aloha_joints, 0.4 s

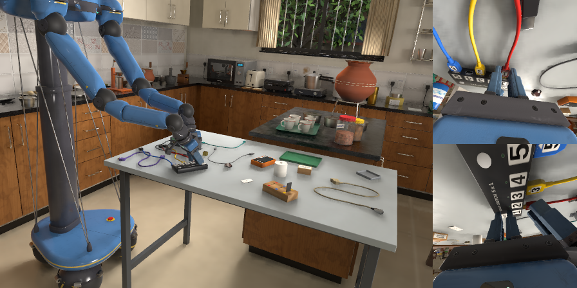R joints -1 33 53 28 -62 -55, 704 -109 40, 39 42 -82, -75 67 -1, 12. L joints -22 36 47 10 -61 -24, 660 -56 26, 30 -29 -91, 69 73 0, 19. Torso joints 705. Base. Camera 1101 -1439 556, -23 93 -30, 96 26 6
[-0.384, 0.633, 0.826, 0.174, -1.066, -0.426, 0.20, -0.022, 0.568, 0.918, 0.488, -1.085, -0.967, 0.12, 0.705, 0.000, 0.000, 0.000]

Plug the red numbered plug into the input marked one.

[-0.384, 0.654, 0.775, 0.181, -1.035, -0.432, 0.00, -0.025, 0.588, 0.838, 0.491, -1.053, -0.986, 0.13, 0.704, 0.000, 0.000, 0.000]
